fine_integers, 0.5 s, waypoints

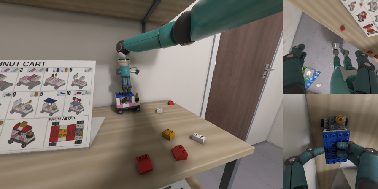R 609 -384 102, 0 1 -100, -91 42 0, 27, tips 0 -23 129, 12 21 131, -12 21 131. L 456 220 342, 0 0 -100, 0 -100 0, 126, tips 0 75 145, 12 -74 147, -12 -74 147. Base. Head -46 15. Camera 170 -67 238, 67 -69 -27, -72 -70 0
60884,-38423,10158,-16890,26457,81,2740,0,-2334,12932,1152,2111,13069,-1152,2121,13056,45625,22033,34181,31396,53,46,12610,0,7514,14544,1152,-7405,14655,-1151,-7405,14655,0,0,0,-8009,2684

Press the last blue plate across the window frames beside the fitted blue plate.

60948,-38362,10659,-16889,26456,80,1961,0,-1887,12932,1151,1835,13077,-1151,1709,13060,45608,22010,34193,31397,52,45,12610,0,7514,14544,1151,-7405,14655,-1152,-7405,14655,-5,4,1,-7994,2686
